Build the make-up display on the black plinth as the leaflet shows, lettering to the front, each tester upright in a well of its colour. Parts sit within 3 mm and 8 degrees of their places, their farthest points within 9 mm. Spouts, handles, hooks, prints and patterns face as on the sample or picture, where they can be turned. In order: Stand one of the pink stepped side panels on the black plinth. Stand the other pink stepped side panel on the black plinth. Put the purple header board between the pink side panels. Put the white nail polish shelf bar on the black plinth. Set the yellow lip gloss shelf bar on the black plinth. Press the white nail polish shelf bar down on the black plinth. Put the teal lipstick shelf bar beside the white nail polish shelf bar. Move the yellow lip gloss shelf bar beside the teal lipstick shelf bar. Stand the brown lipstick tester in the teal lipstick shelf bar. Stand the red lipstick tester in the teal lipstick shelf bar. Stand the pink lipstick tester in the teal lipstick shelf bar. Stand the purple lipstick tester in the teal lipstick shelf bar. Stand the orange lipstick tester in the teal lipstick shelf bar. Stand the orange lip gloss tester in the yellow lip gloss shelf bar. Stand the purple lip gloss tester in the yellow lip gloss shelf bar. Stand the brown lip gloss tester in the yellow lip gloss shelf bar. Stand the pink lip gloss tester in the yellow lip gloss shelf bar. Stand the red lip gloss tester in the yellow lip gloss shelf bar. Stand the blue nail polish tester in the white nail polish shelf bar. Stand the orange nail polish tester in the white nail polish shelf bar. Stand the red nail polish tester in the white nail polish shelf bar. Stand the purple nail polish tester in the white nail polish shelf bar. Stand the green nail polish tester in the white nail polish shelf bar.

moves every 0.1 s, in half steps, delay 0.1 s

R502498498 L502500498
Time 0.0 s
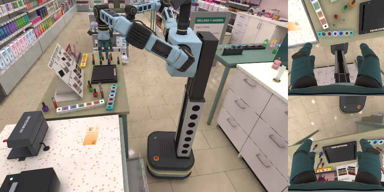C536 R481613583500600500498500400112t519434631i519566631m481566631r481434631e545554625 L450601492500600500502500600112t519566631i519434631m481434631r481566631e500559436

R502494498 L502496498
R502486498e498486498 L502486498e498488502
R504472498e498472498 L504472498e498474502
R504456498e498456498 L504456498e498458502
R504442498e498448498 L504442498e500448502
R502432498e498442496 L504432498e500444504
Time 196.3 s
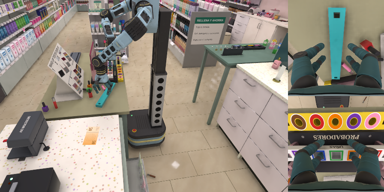C536 R441668577495600500516500401054t519465631i519535631m481541632r481461631e426581644 L440667487500600500402500518055t518536631i519464631m481464631r481536631e495561473

hold
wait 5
R504498502
R506498502
hold
L502498502
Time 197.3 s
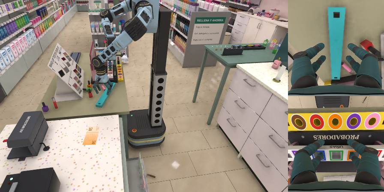C536 R441668577495600500516500401054t519465631i519535631m481541632r481461631e426581644 L440668487500600500402500518055t518536631i519464631m481464631r481536631e495561473

hold
hold
R504502502 L502508502
R504506502 L500520502
R504510502 L500536502
R502512502 L500546502e476526509
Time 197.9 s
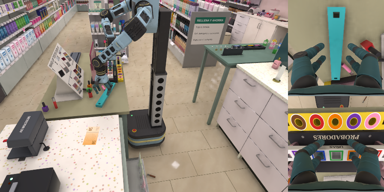C536 R441668577495600500516500401054t519465631i519535631m481541632r481461631e426581644 L439669487500600501402500518055t518536631i519464631m481464631r481536631e495562474

R502510502 L502546502
R502504502 L502540502
R502500504e498496498 L502526502
R502498504t500492500i500508500m500461490r500537490e498494498 L500516502t500494500i500506500m500506500r500494500
R502496502t500491500i500510500m500463491r500535492 Lt500488500i500512500m500512500r500488500
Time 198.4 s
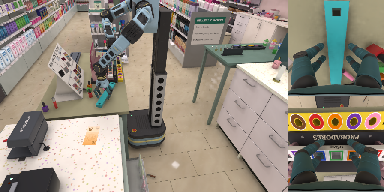C536 R441668577495600500516500401054t519465631i519535631m481541632r481461631e425581644 L439678487500600501402500518055t518536631i519464631m481465631r481536631e490567475

Rm500464491r500534492 L502502502t500488500
Rr500533493 Lt500498500i500501500m500501500r500499500
Ri500502500m500465492r500533493 Lt500492498i500514497m500514497r500487497
Rm500466492r500532493 Lt500479492i500532487m500533487r500468487
Rr500531494 Lt500468485i500546474m500546474r500454474
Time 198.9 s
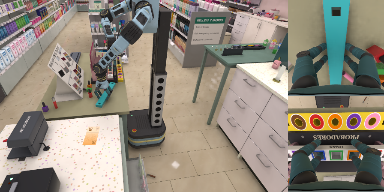C536 R441668577495600500516501401072t519456631i519544631m481541632r481460631e425581644 L439679487500600500402500518039t518527631i519472631m481472631r481528631e490567476

Rm500467492r500530494 Lm500545474
Rm500468492
Rm500469493r500529495 Lt500471487i500545474
R502498504r500528495
Rm500470493r500527495
Rm500471493
Rm500471494r500526496
Rm500472494r500525496
Rm500473495r500524496
Rr500523496
Rt500497500i500502500m500476496r500520497 L502492502
R502496504m500477496r500519497 L504480502
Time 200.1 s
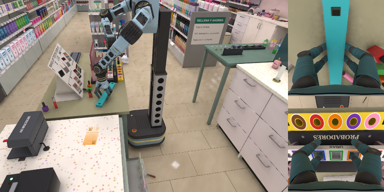C536 R441668577495600500516501401072t519456631i519544631m481541631r481460631e425580644 L439679487500600501402500518035t518525630i519474631m481474631r481525630e490567476

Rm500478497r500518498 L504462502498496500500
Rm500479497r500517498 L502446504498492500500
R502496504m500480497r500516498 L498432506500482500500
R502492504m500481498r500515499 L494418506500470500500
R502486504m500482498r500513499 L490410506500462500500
